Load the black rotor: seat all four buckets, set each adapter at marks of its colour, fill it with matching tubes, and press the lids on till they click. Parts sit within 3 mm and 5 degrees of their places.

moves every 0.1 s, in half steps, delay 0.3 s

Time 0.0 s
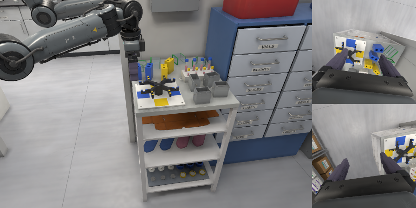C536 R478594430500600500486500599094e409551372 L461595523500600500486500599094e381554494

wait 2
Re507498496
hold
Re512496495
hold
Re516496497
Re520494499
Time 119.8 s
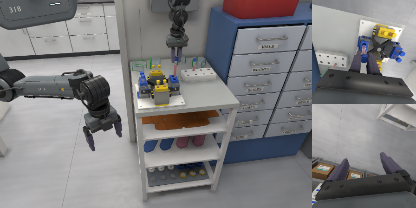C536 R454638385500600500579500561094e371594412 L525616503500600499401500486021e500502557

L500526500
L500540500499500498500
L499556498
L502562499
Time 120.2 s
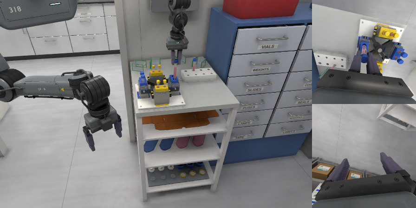C536 R454638385500600500579500561094e371594412 L525620503500600500401500486021e501504556

L502560499500500500513
L500544500
L500528500
L500514500
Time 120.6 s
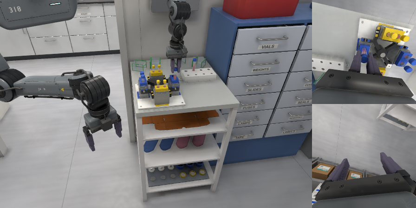C536 R454638385500600500579500561094e371594412 L525632503500600499401500486021e504512555

hold
hold
hold
hold
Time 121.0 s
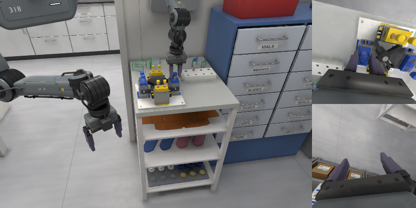C536 R454638385500600500579500561094e371594412 L525638502500600499401500486034e505517553

hold
hold
L500482500
L500464500
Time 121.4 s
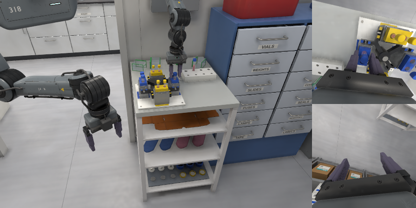C536 R454638385500600500579500561094e371594412 L525638502500600499401500486034e505517553

L501454502
L501456502500500500503
L508472512
L518492527
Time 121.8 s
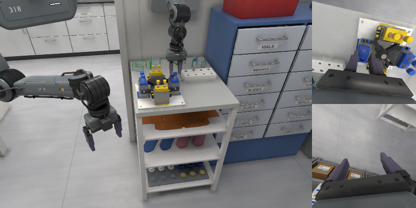C536 R454638385500600500579500561094e371594412 L525633503500600499401500486034e504514554

L534500555
L550500578e486472512
L558500593
L559500594
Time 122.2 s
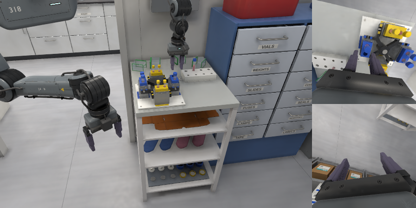C536 R454638385500600500579500561094e371594412 L528628507500600499401500486037e503508555

L560500596
L562500597
L562500597
L560502596
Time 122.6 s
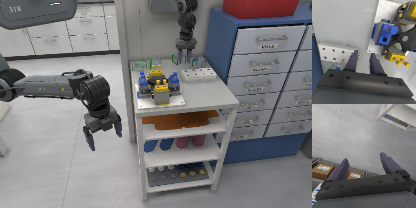C536 R454638385500600500579500561094e371594412 L540628527500600499401500486037e500502557

L555512587
L546524576
L529534549
L514536522
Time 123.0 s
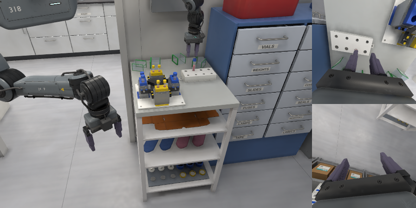C536 R454638385500600500579500561094e371594412 L554628549500600499401500486037e501503557

L505524506
L501508502
hold
hold
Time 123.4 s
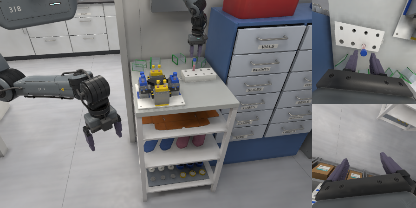C536 R454638385500600500579500561094e371594412 L560635558500600499401500486037e503512555

L500516500
L500532500
L499538498
L500534500500500500463
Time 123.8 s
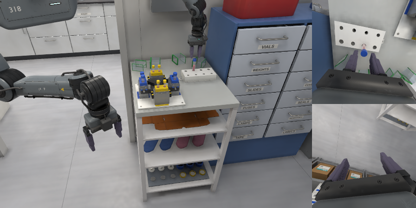C536 R454638385500600500579500561094e371594412 L560636559500600499401500486037e503513555

L500520500
hold
hold
hold
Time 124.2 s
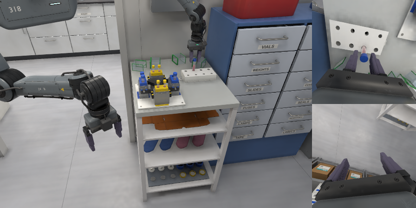C536 R454638385500600500579500561094e371594412 L560643559500600499401500486037e504520554

L500500500
L502498499
L502482499
L500460500
L501434502
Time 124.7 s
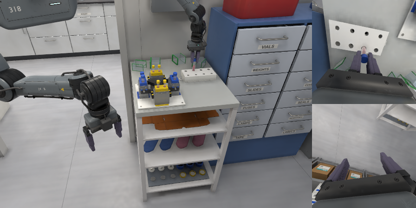C536 R454638385500600500579500561094e371594412 L560644559500600499401500486021e504520554

L497416497
L486408480e478422514
L468412459e469420516
L448428436e468430514
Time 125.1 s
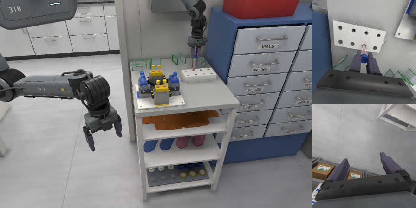C536 R454638385500600500579500561094e371594412 L560635558500600499401500486021e503512555

L434446417
L428472406
L428492406
L428500406
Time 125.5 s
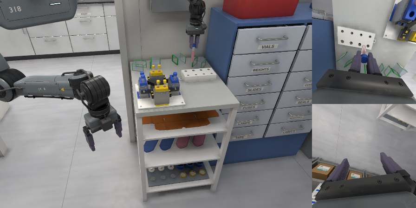C536 R454638385500600500579500561094e371594412 L553616550501600499401501486021e497495558

L431500406
L433502412
L440504423
L459514446
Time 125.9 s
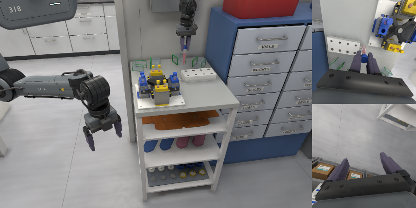C536 R454638385500600500579500561094e371594412 L537612529501600499401500486021e494489559

L478524468
L492518488
L497506497
hold
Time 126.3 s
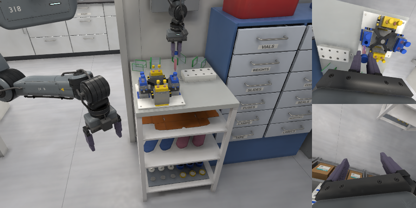C536 R454638385500600500579500561094e371594412 L525614512500600499401500486021e496492558

hold
L501508502
L501516502
L501520502
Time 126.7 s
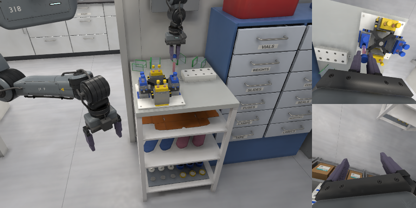C536 R454638385500600500579500561094e371594412 L523616511500600499401500486021e497495558

L500526500
L500542500
L500556500
L500562500
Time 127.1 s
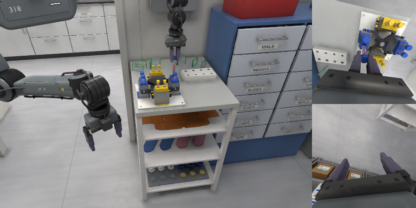C536 R454638385500600500579500561094e371594412 L524620511500600499401500486021e498496558

L500560500499500498513
L500544500
L500528500
L500514500
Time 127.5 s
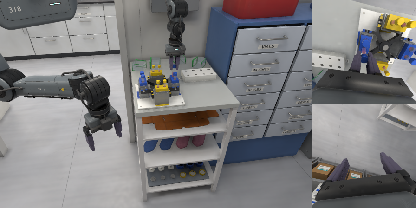C536 R454638385500600500579500561094e371594412 L524632511500600499401500486021e502505556

hold
hold
hold
hold
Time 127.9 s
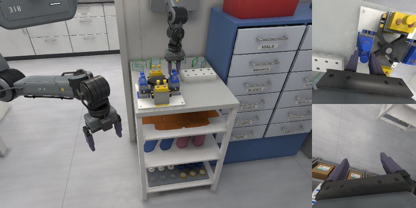C536 R454638385500600500579500561094e371594412 L524638511500600499401500486034e503510555

hold
L500478500
L500452500
L503428500
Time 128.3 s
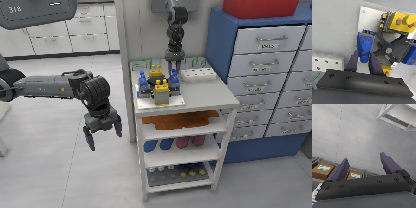C536 R454638385500600500579500561094e371594412 L524638511500600499401500486034e503510555

L500414503501498502540e472442519
L496418511500490500540e466438519
L488436523497478500540e463436515
L482470544494458500540e462446517
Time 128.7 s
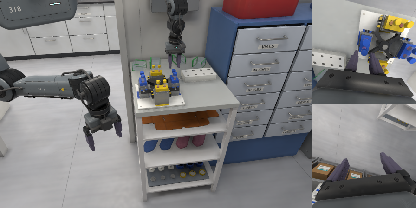C536 R454638385500600500579500561094e371594412 L524625511501600499401501486034e501503556

L478502563493440498540e462462520
L477518572493432498528
L481520574492428496500
L487520574492428494500
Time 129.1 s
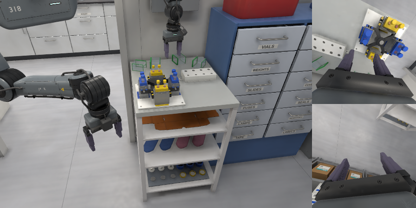C536 R454638385500600500579500561094e371594412 L521615518502600496407501462065e493489560

L491518573494428492500
L496518572496430493500
L498520572498430491500e479506518
L501520572498428491500e481512518
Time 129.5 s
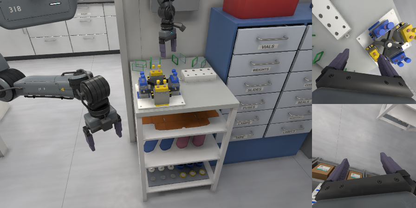C536 R454638385500600500579500561094e371594412 L517619535509599493441500419086e485484564

L507520573498428491500e487512516
L511518572501430492500e495516512
L514520569504430492500e499522511
L517520569504428492500
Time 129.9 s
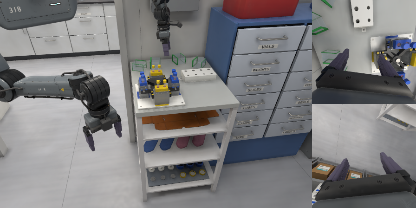C536 R454638385500600500579500561094e371594412 L517624551517598498494499400086e481485568

L520520570504428492500
L523518570506428492500
L526518567508430494500
L530518566508430494500
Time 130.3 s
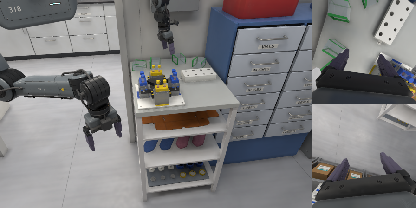C536 R454638385500600500579500561094e371594412 L521628567521597511547499412086e480489571

L533520566509428495500
L536520564509428498500e531550490
L540518563509428498500e534554484
L542518562510428499500e545562472
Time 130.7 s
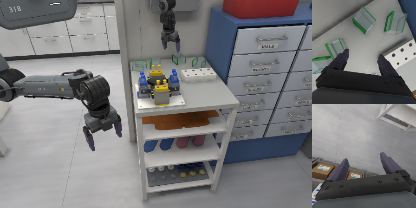C536 R454638385500600500579500561094e371594412 L527633582516595526586500450086e484496571

L542522559511430501500
L543538550508436501500
L539554543507444502500
L530556529507462502500
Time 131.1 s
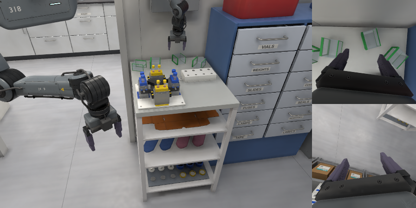C536 R454638385500600500579500561094e371594412 L535637597498593537600500503086e493509567

L519552513506482500500
L505536506503494500500
L500516503500498500500
hold
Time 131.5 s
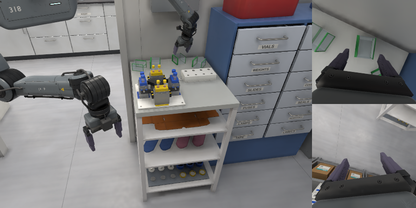C536 R454638385500600500579500561094e371594412 L543648605483591538592500539086e505530551

hold
L500514500
L498530501
L498546501500502500500
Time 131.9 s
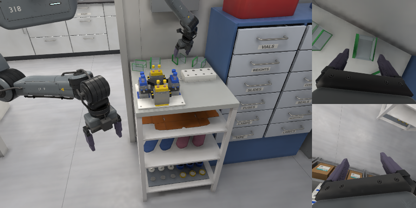C536 R454638385500600500579500561094e371594412 L544651605482591538591500541086e506537547

L501556502
L500550500
L497536500502500499460
L501518502502500499460
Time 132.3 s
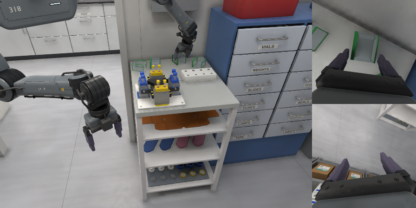C536 R454638385500600500579500561094e371594412 L544659605483591538592500540086e505544545

L502504499500500500460
hold
L501500502500500500460
L498500501500500500490
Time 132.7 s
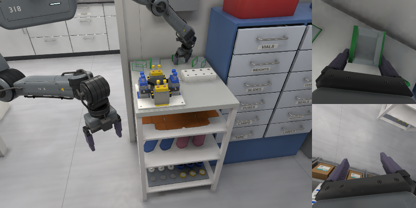C536 R454638385500600500579500561094e371594412 L543666605483591539591500540082e501556542

L500496500500500500490
L503480500500500500490
L502460499500502500500
L505438490502508499500
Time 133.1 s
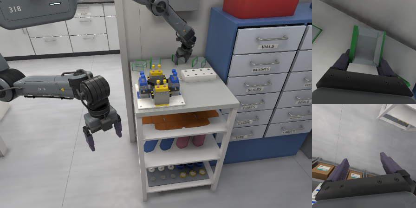C536 R454638385500600500579500561094e371594412 L543665605483591538591500540073e501556542

L506430476500518500500
L508450451498536501500
L510476426500554503500
L514494412501562502500
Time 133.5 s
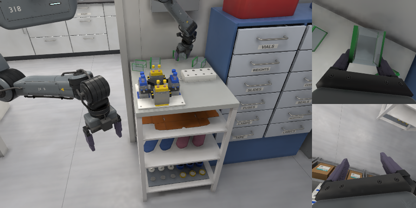C536 R454638385500600500579500561094e371594412 L544655604486591540593499536073e506542545

L519498408500566500500
L520500407500568500500
L519500405500566500500
L518500404500566500500
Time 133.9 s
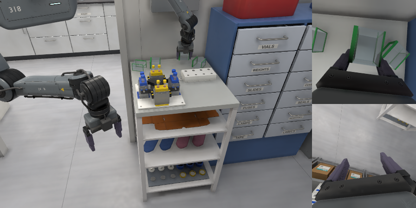C536 R454638385500600500579500561094e371594412 L547650587503591542600500494073e504525553

L518500404500568500500
L518502404498568501500
L518500404498566501500
L516500402499566498500
